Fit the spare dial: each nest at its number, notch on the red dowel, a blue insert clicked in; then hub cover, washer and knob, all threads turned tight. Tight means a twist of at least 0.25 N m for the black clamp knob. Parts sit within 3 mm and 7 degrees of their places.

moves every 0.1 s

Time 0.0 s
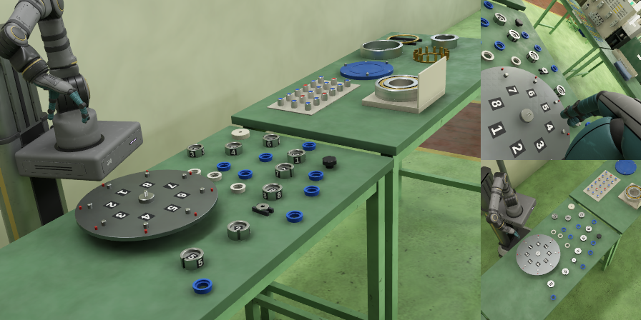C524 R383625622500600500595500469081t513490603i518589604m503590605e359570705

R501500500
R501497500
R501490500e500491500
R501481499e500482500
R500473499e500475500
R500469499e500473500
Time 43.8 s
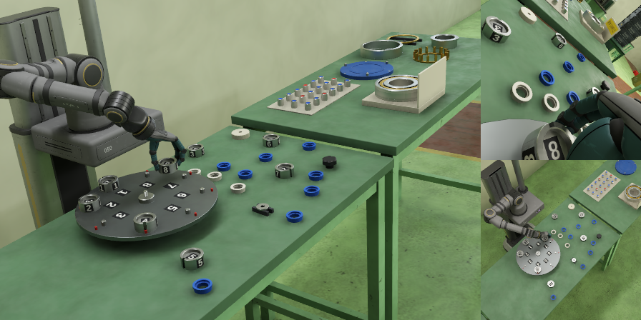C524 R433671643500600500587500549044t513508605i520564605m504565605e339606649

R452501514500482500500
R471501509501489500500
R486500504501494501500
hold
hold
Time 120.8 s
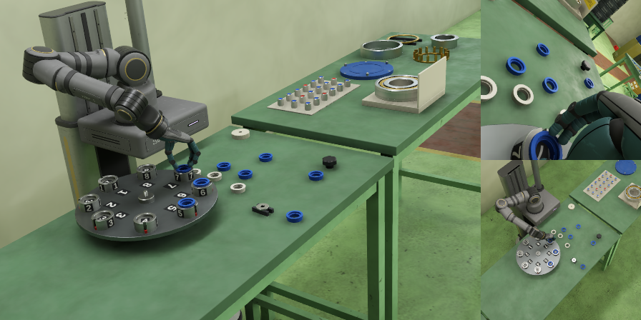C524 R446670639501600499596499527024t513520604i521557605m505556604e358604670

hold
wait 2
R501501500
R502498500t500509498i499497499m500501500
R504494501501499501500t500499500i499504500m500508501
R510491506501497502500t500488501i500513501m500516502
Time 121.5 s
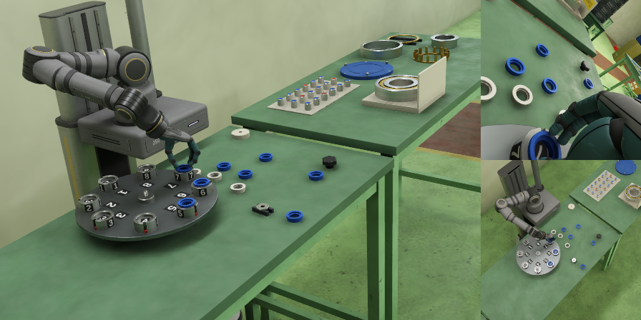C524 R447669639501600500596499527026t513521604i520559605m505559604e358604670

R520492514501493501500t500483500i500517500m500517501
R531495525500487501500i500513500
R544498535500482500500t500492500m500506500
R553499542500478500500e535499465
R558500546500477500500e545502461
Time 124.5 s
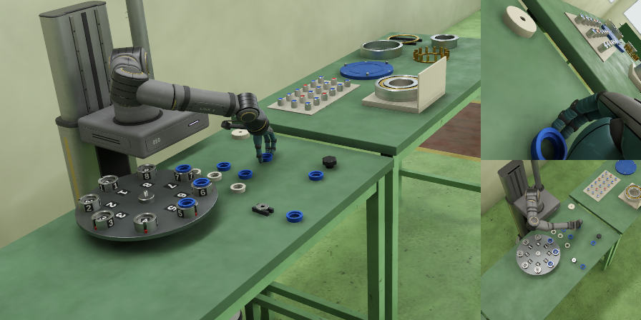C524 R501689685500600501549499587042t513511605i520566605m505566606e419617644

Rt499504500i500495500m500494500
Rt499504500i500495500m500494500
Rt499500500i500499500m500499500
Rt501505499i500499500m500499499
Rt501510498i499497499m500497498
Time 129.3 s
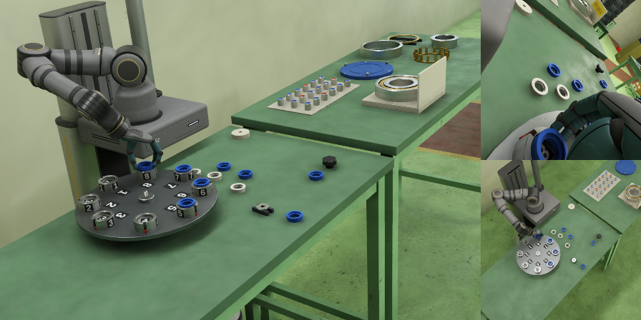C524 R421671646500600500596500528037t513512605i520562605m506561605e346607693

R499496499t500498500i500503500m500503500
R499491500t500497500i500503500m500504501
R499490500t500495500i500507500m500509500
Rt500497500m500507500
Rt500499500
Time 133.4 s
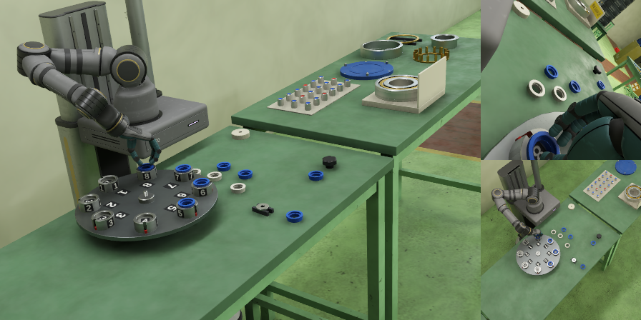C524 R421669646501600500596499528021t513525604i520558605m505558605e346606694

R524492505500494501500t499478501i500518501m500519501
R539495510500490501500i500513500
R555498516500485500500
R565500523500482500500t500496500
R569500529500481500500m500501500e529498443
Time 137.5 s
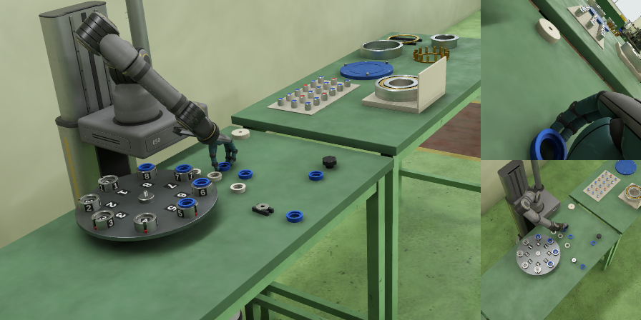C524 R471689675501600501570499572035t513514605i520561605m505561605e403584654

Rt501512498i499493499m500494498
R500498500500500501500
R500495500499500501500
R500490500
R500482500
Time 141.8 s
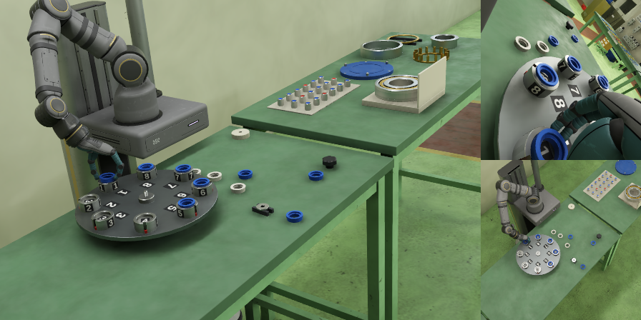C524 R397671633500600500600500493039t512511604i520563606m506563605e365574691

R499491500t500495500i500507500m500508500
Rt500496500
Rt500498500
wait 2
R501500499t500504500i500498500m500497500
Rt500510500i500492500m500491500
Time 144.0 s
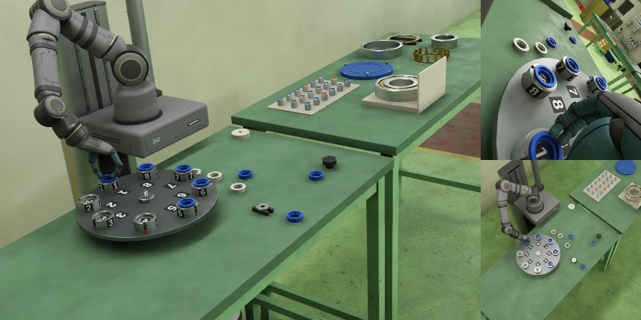C524 R397671633501600500600499492023t512520604i520556604m505556604e365574691

hold
R501501498
hold
hold
R504497499500499501500t500509498i499498500m500501500
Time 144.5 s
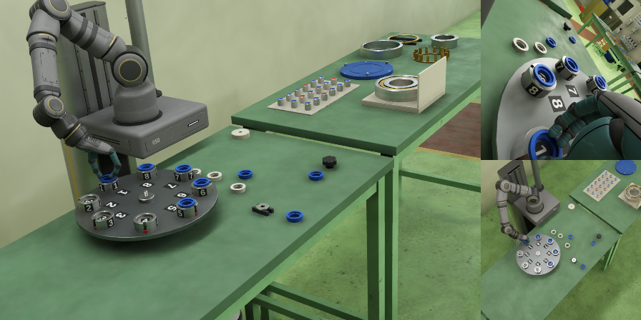C524 R397670633501600500600499492019t513522604i520555604m505553604e365574691

R508492501500498502500t500500499i500506501m500508501
R521491504500494501500t499488501i500516502m500517502
R534493508500490501500t499482500i500520501m500519501
R548497512500485500500m500514500
R559499516500482500500
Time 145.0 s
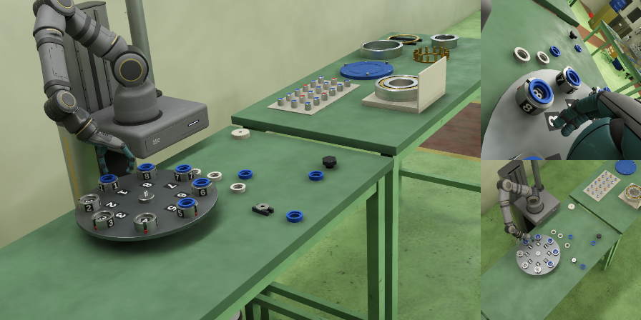C524 R406668635500600500600500502052t512508605i520572606m506572605e369571690

R567500518500480500500
R570500519500479500500m500501500
R570500519500479500500
R570500519500478499500
R570501519500478499500
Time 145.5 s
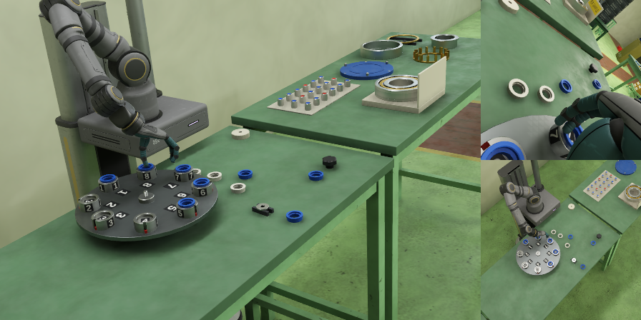C524 R433668643499600500595501531058t512504604i520575605m506575605e376570681

R570501519500478499500
R570502519500479500500
R570504518500479500500
R570507519500479500500
R569511519500479499500
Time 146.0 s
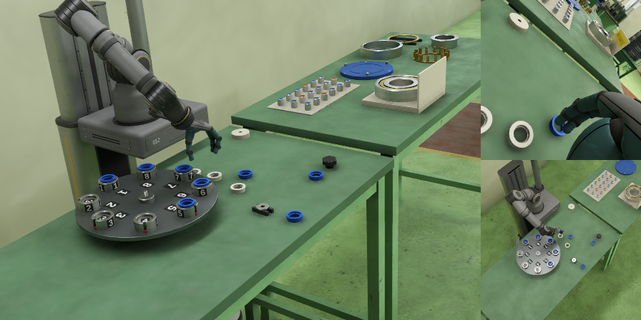C524 R462669651499600500581501558058t512504604i520575605m506575605e390574665

R567517519500479499500
R562524517500481499500
R548529513500485500500
R531530509500490500500
R516522505
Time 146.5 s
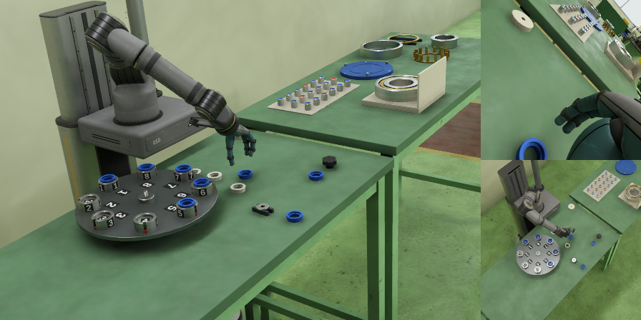C524 R485679658499600500564500577058t512504604i520575605m506575605e410585653

R506512502
hold
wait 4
R500499500
hold
R499499500
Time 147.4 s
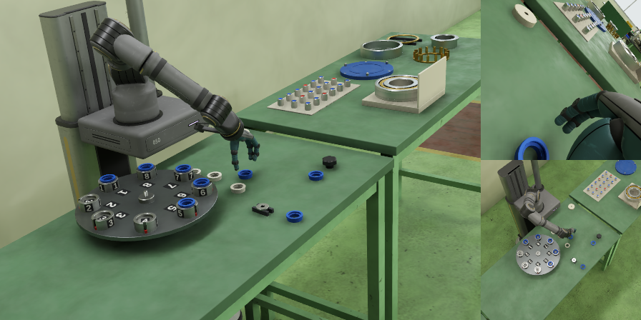C524 R486682659500600500563500578058t512504604i520575605m506575605e412587652

hold
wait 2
R500509500t500504500i500498500m500497500
R500519499501500499500t500506500i500495500m500495500
R500523499t500506500m500495500
R500521499t500505500i500495500m500495500
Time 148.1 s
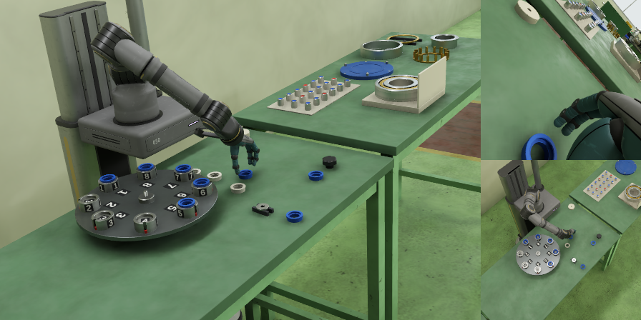C524 R486686659500600501563499578049t512509604i520571605m506570605e412591650

R499514500t500505500i500495500m500495500
Ri500495500m500495500
Rt500504500i500495500m500495500
Rt500504500i500495500m500495500
Rt500504500i500495500m500495500
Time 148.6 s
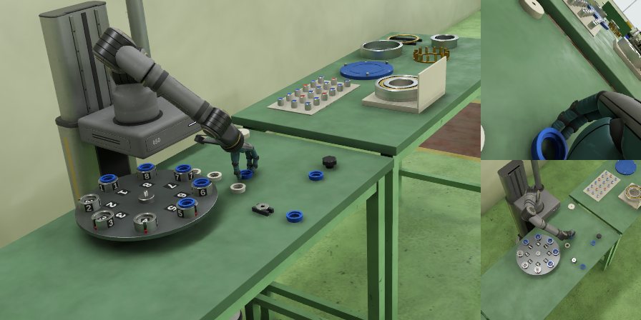C524 R486690659501600501563499578038t513514604i520564605m505564605e413593649

Rt501500500i501500500m500499500
Rt500505500i500499500m500499500
Rt501509499i500497499m500497499
Rt500512498i499495499m500496498
Rm500495498
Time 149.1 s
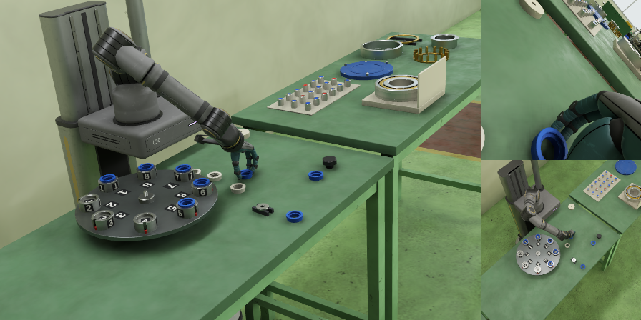C524 R486690659501600501563499578035t513515604i520563605m506563605e413593649

R500499500t500511498i499494499m500494498
R500496500499500501500m500494499
R500491500
R500484499499501501500
R497473495500503500500
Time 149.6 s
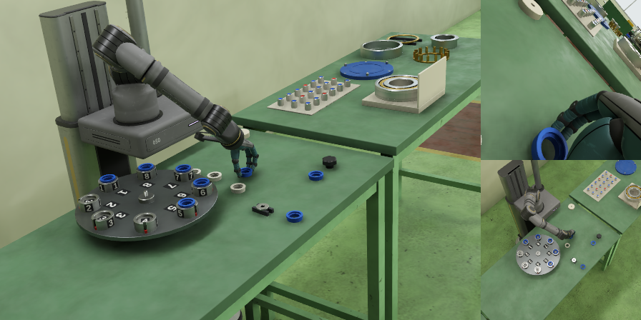C524 R486687659500600500563500577035t513515604i520563605m506563605e413591650

R492463488500506500500
R481458473500514500500
R470458459500521500500
R461465448500527500500
R456474441500531500500
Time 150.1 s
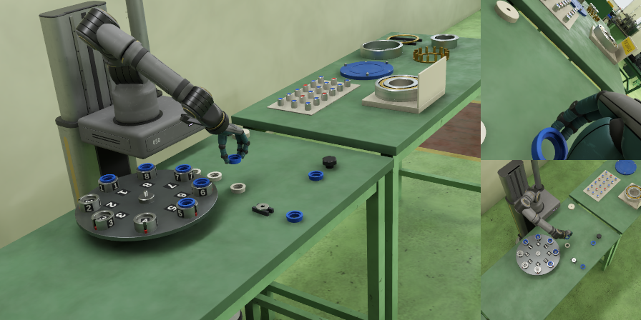C524 R478672647500600500578500563035t513515604i520563605m506563605e401581657

R454483437500533500500
R453489435500534500500
R452493434500534500500
R452496434500535500500
R452498434500535500500
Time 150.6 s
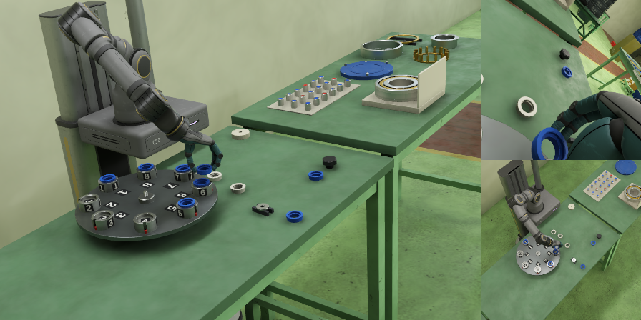C524 R459667620500600500598500519035t513515604i520563605m506563605e390578662

R452499435500535500500
R452500434500534500500
R452500435500534501500
R453500434499534501500
R454500436499534501500
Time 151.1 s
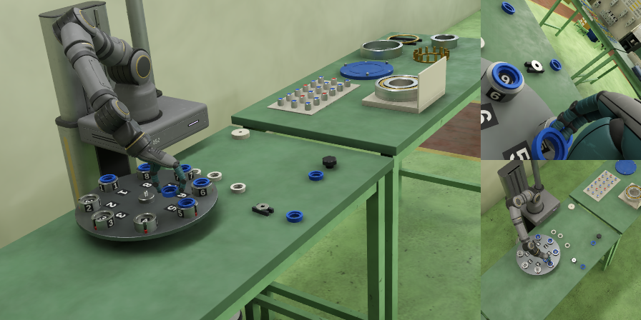C524 R440666593500600501596500471035t513515604i520563605m506563605e387581660

R461501446499529500500
R471501459499522500500
R483500476499513500500
R492500488
hold
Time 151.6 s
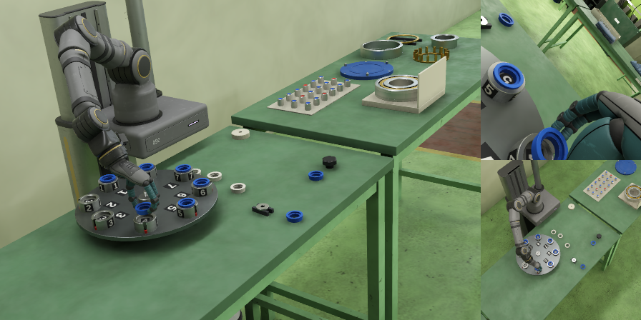C524 R429667577500600500583500444035t513515604i520563605m506563605e388585657

R500500499
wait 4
R501500500
hold
hold
R501506501
R500512501
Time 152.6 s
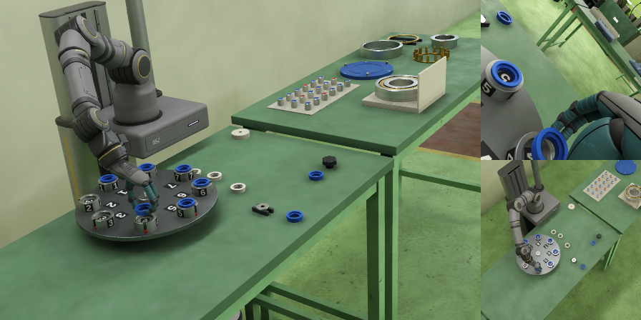C524 R429667576500600500583500444035t513515604i520563605m506563605e388585657

R500513501
R500510500
R501506500
R501504500
hold
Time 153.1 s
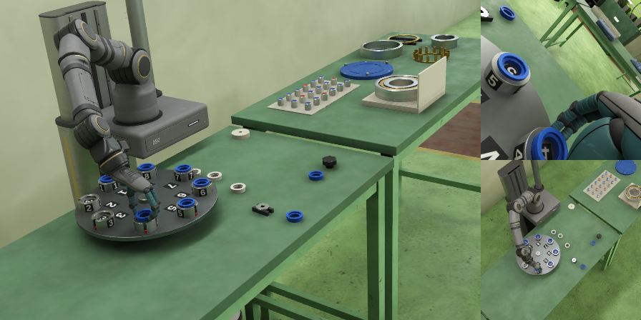C524 R429671577500600500583500444035t512515604i520563605m506563605e388587656

hold
R501501500
hold
hold
Rt501506500i500497500m500497500
R501502500t500501500i500501500m500500501
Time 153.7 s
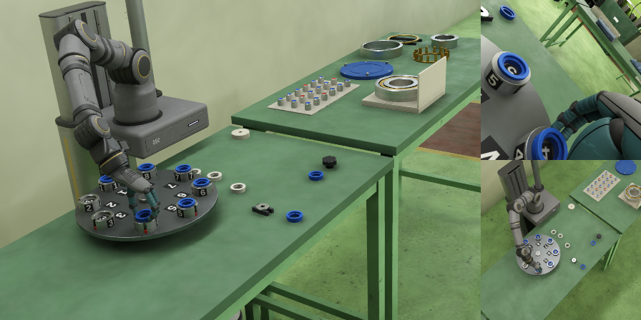C524 R429671576500600499583499444036t512514605i520562605m506562605e388587655

Rt500499500m500501500
R500501500t500499500i500502500m500502500
R500496500t500498500i500503500m500504500
R500491501t500498500i500503500m500504500
R500491501t500497500i500503500m500504500
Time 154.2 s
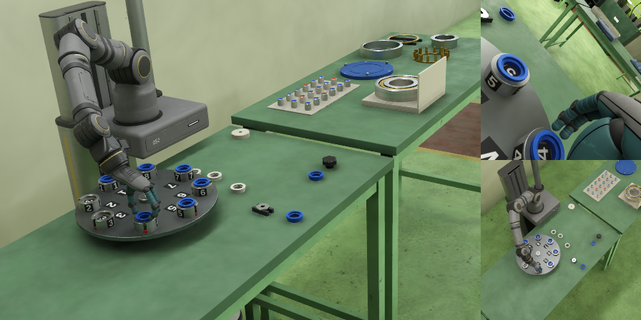C524 R429670577500600500583500444042t512511605i520566605m506566605e388587656

Rt500498500m500503500
R501497500501500500500i500502500
Rt501500500
hold
R500500500
Rt500506500i500494500m500495500
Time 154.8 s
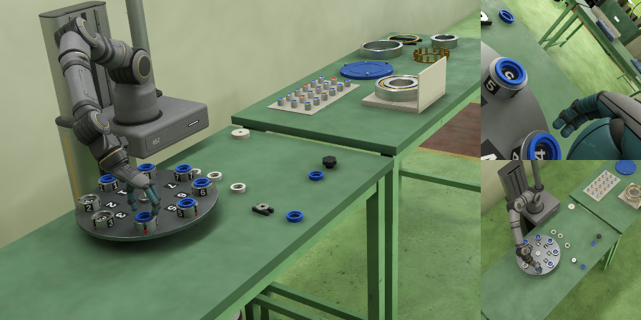C524 R429669577500600500583500444045t513510605i520568605m506568605e388586656

R500501500t500511500i500490500m500489500
R500501499t500504500i500498500m500499500
R500502499i500499500m500499500
R500502500t500503500i500496500m500496500
Rt500503500i500497500m500497500
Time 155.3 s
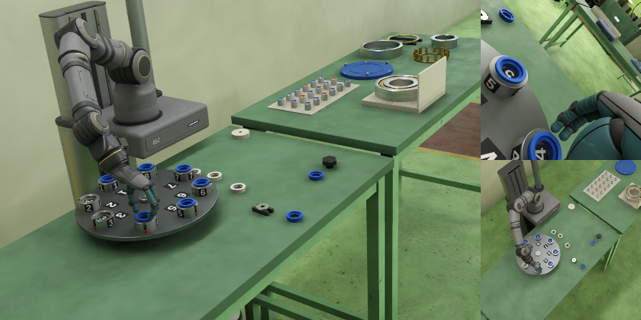C524 R428669577500600500583500444033t513516605i520562605m506562605e388586656

R501503500t500507498i500497499m500496499
R501505500t500503500i500498500m500498500
R501508500t500503500
R500512500t500505499i500497500m500498500
R500516500
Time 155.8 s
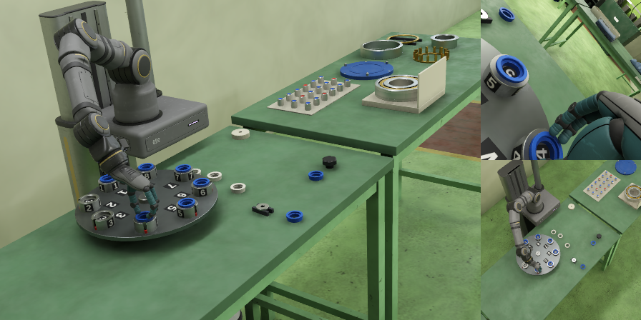C524 R429670577500600500583499444025t513520604i520558605m506558604e388587656

R500519500t501507498m500498500
R500520500t501508498i500497499m500497500
R499519501501500501500t501510498
R499512501
R499500501
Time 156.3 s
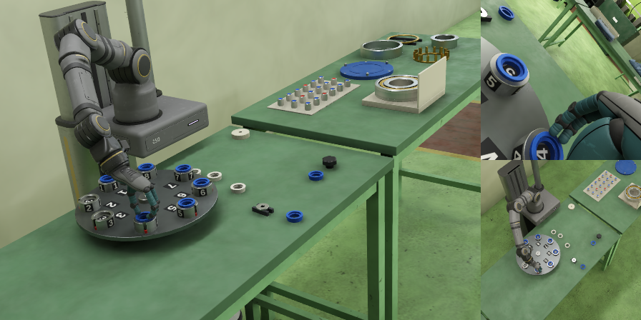C524 R429671576500600499583499444026t512519604i520557604m506558603e388587655

R499494501
R499493501
R500494500t501508499
Ri499498500m500498500
Rt499493502i500503501m500502501
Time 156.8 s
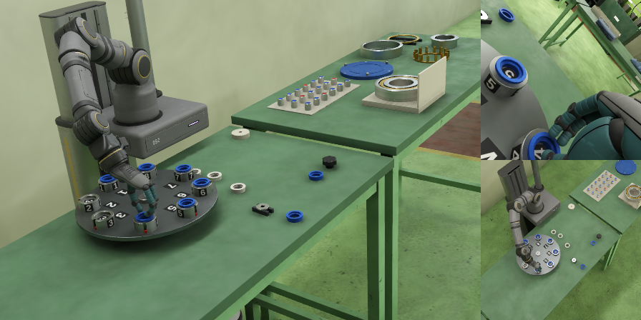C524 R428669577500600500583500444014t514528603i520554604m506555604e388586656

Ri500503501
hold
hold
hold
R505497501t500494500i500506500m500506500
R511495502500501500500t500489500i500511500m500511500
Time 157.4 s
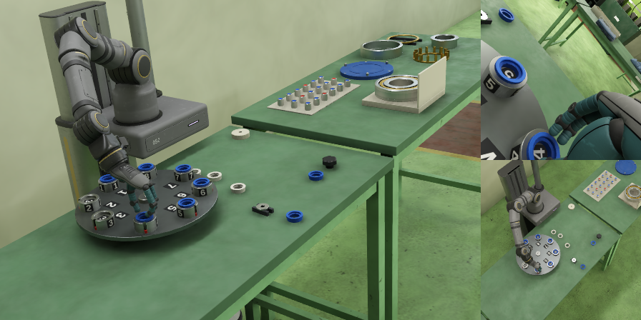C524 R429669577500600500583500444025t512520604i520558605m506558605e389586656

R523495504500503500500t500484500i500516500m500516500
R536497506500504500500
R552499509500506500500
R565500511500507500500
R573500513500509500500
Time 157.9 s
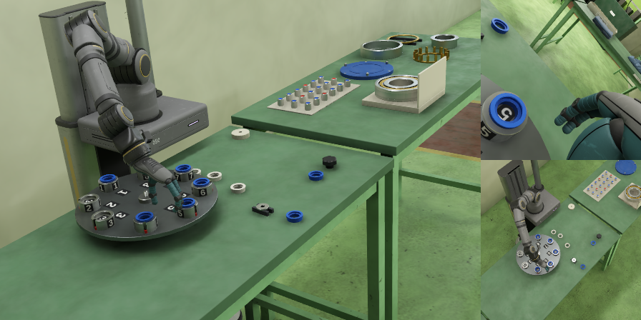C524 R444668580500600500579500439057t512505604i520574605m506574605e397582656

R576500514500509500500
R577499514500509500500
R578500514500509500500
R578501513499509500500
R578502513499509500500
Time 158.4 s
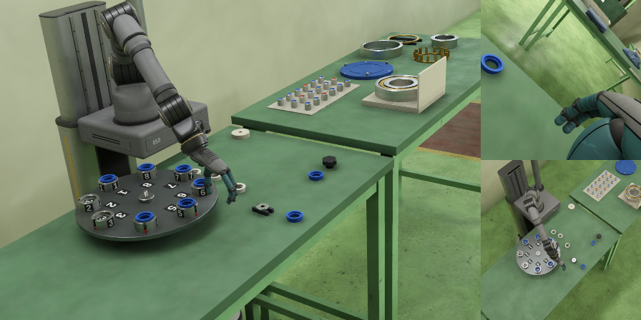C524 R475668586500600501571501429057t512504604i520574605m506574605e420579658

R577505514499509500500
R577509514499509500500
R575517514499509500500
R570524513499508500500
R554529511
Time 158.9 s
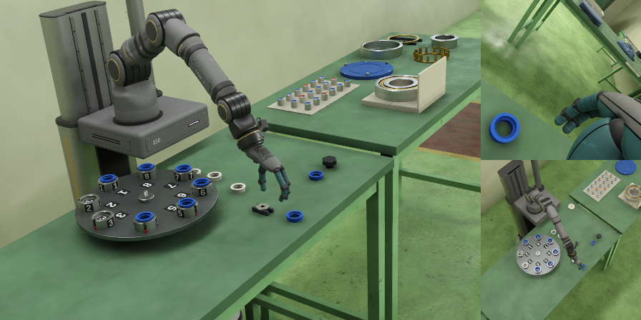C524 R506673592499600500561501421057t512504604i520574605m506574605e446588665

R535530508500503499500
R517522504500502499500
hold
hold
hold
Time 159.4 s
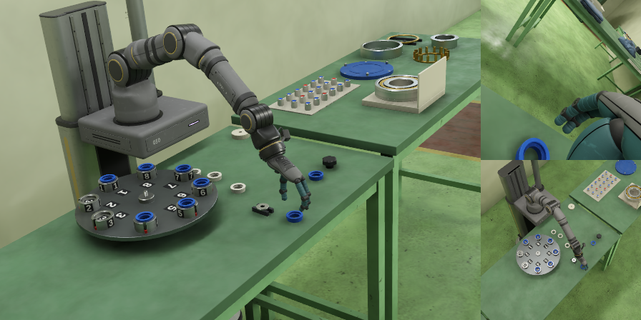C524 R515681594500600500558500419057t512504604i520574605m506574605e454597667

hold
hold
hold
R499500499
R498500499
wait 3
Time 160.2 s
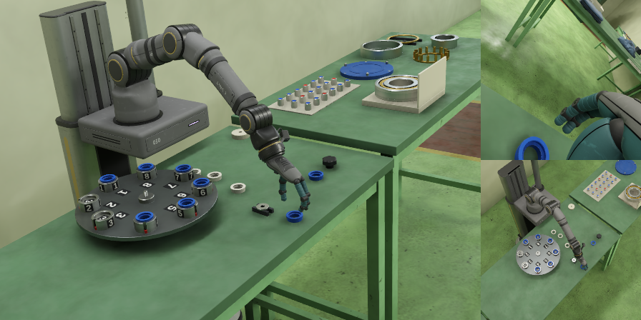C524 R515681594500600500558500419057t512504604i520574605m506574605e453597667

R499509500499500500500t500504500i500497500m500497500
R499518500t500506500i500494500m500495500
R499524500499500499500
R500522500t500505500i500495500m500495500
R500515500t500505500i500495500m500495500
